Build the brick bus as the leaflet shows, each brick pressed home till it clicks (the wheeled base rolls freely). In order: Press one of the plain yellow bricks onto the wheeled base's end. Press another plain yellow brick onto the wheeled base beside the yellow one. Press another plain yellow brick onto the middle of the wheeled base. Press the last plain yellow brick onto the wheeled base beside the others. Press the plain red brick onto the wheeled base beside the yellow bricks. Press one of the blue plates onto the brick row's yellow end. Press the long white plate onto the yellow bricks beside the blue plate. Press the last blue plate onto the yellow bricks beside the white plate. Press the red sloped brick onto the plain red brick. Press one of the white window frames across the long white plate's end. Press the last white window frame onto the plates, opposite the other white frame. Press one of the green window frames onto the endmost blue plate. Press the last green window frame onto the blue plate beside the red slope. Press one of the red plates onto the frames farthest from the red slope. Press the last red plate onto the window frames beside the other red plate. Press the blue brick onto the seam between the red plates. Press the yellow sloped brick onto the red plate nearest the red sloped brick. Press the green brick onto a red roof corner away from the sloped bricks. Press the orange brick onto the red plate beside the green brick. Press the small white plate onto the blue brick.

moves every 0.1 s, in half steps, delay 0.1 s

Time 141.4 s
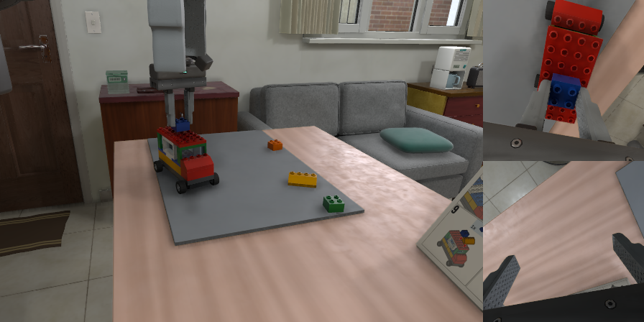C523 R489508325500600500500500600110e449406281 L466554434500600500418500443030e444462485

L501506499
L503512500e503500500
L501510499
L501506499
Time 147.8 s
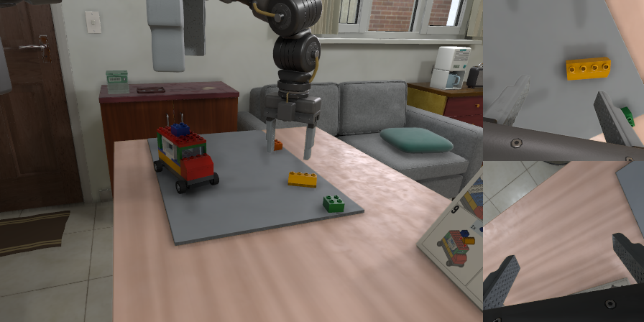C523 R489508325500600500500500600110e449406281 L531571429499600500594500465076e478478449

L538528497501462499500
L521518499500476500500
L508508500
L503502500
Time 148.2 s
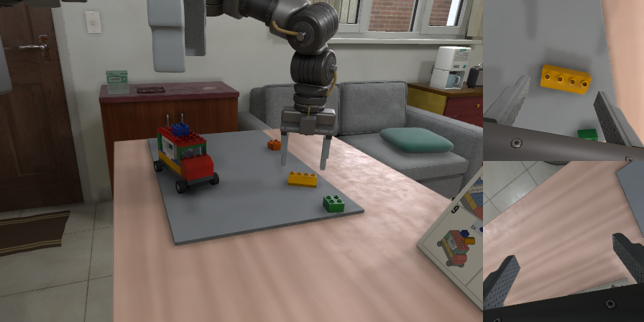C523 R489508325500600500500500600110e449406281 L536575429499600500599501484076e481483443

hold
L500500500501500499500
hold
hold
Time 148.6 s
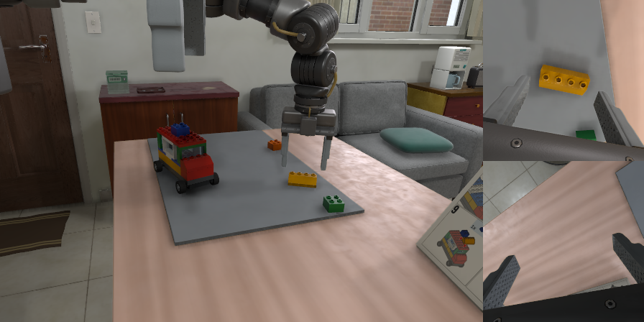C523 R489508325500600500500500600110e449406281 L536576429500600500599500484076e481483443

L500522500
L500542500
L500544500
L501530501500500500475
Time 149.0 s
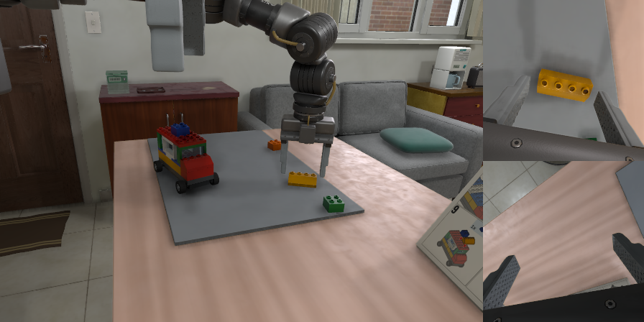C523 R489508325500600500500500600110e449406281 L537583429500600500599500484076e482487441

L499516501
hold
hold
L499498499
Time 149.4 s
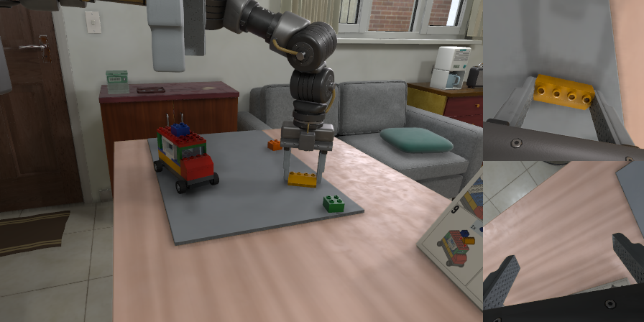C523 R489508325500600500500500600110e449406281 L536584429500600500599500484062e482489441

L494488500499498499500
L486472499499494499500
L463446499500486500500
L439422496500480500500e468440571
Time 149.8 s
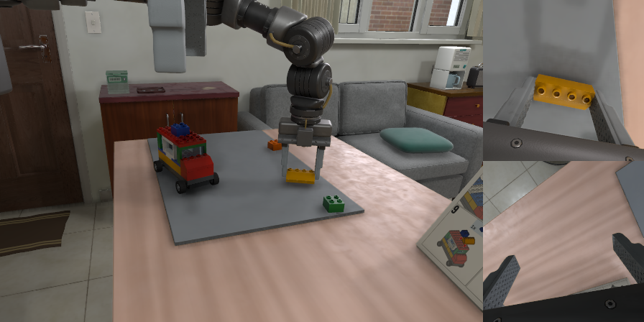C523 R489508325500600500500500600110e449406281 L531576428500600500600500491062e479485447

L411404495499470501500e453422585
L388398495499462501500e445412581
L369414494500456503500e436426581
L363436494500454503500e438432566
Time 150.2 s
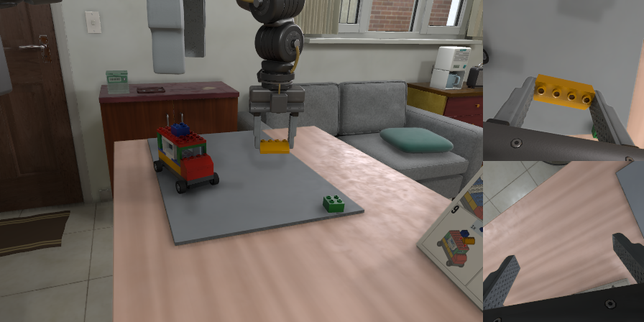C523 R489508325500600500500500600110e449406280 L512559427501600500599499514062e468468464

L359466492500452503500e443458559
L362484492498452504500e449482553
L377496494498458504500e459500544
L398500496500464503500e469502531
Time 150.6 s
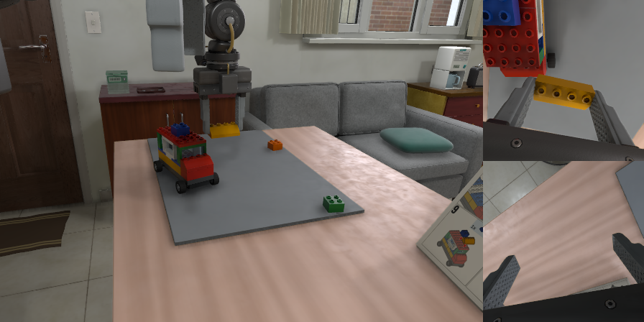C523 R489508325500600500500500600110e449406281 L482555426501600500588499547062e457463475

L422500496500472503500e478502523
L448500497500482503500e487500512
L472502496499490501500
L487504498500496500500
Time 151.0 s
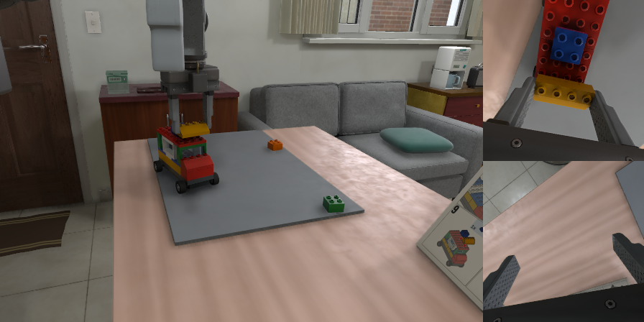C523 R489508325500600500500500600110e449407281 L473555425500600500582500557062e454464478

hold
hold
hold
L500506503
L498512504
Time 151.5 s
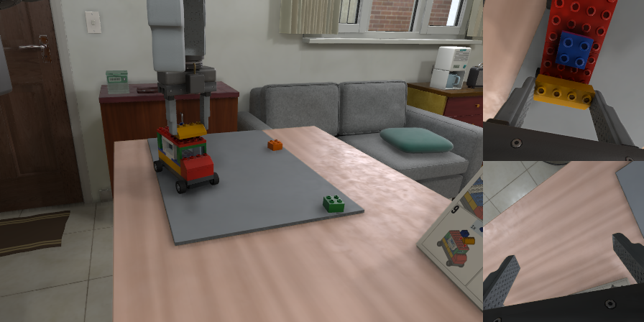C523 R489508325500600500500500600110e449407280 L473555425500600500582500557062e454464478

L498512504500502500500
L499508501
L499504499
L497504497
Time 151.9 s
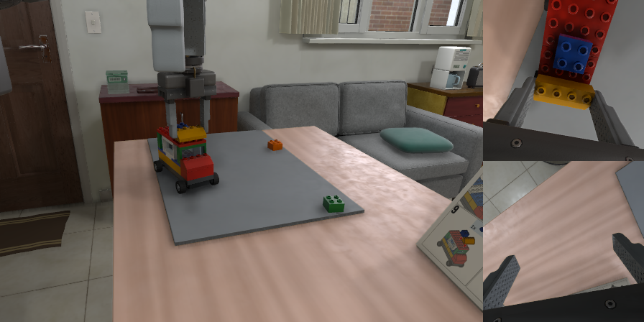C523 R489508325500600500500500600110e449407280 L472557426500600500583500556062e454465479

L497510500
L499518501501500501500
L498524504
L500526506
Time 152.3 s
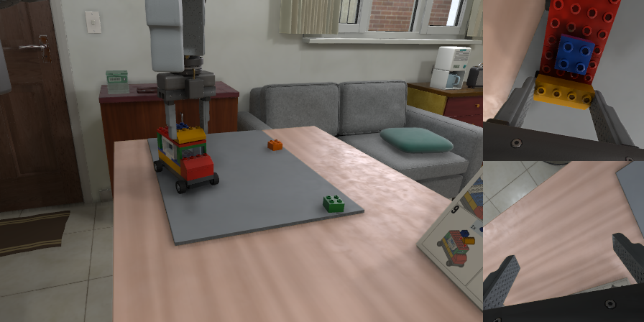C523 R489508325500600500500500600110e449407281 L472558426500600500582500557062e455466478

L500524506
hold
hold
L500514503
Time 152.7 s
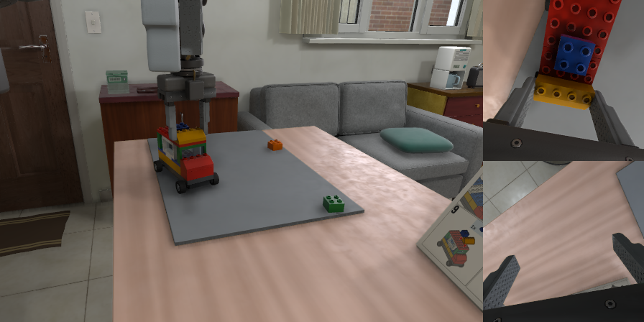C523 R489508324500600500500500600110e449407281 L472558426500600500582500557062e454466479

L500504500500500500514
L500502500
hold
hold
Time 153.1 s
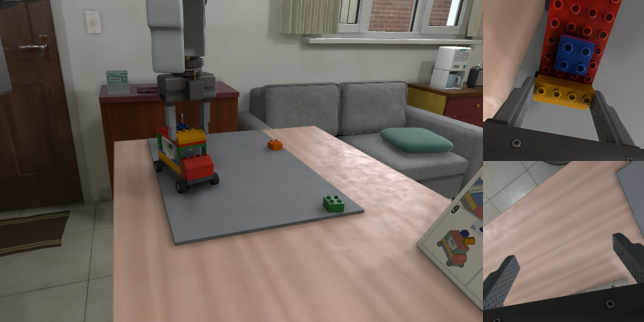C523 R489508325500600500500500600110e449407280 L472559426500600500582500557076e455467478

L500496497
L500484497
L501472499
L510462496500502500500
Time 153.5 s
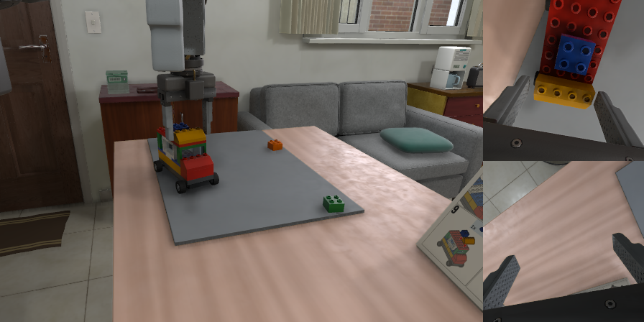C523 R489508325500600500500500600110e449407280 L472556426500600500582500557076e454465478

L523458492500504500468
L547468483500508500500
L570486476500512500500e534484463
L599502465500516500500e552490444
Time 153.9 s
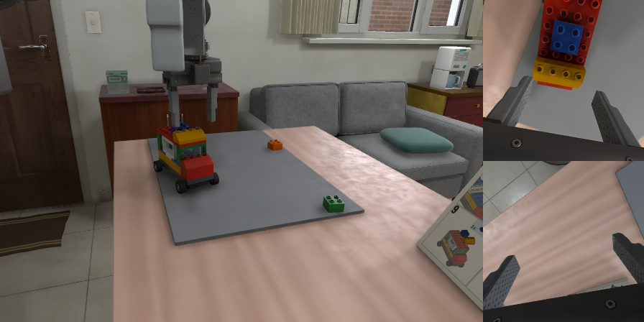C523 R489507325500600500500500600110e449406281 L481549423500600500585500552049e457460474

L619510460500520500500e562498429
L629522457500522500500e568510418
L630534455500522500500e570520408
L630550455500522497500e569534401
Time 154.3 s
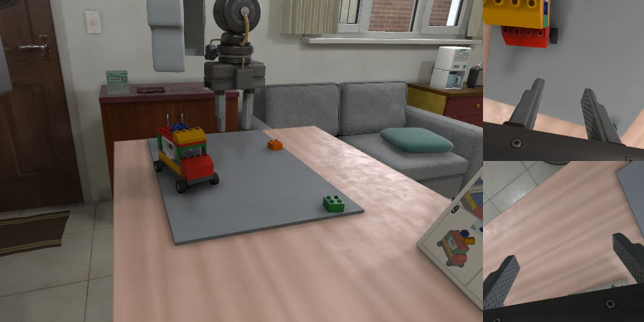C523 R489508325500600500500500600110e449407281 L503553415499600500591501541044e471462458

L633562455500522497500e566546389
L627570458500522497500e561556378
L623570459500522497500e551562370
L607562466500518497500
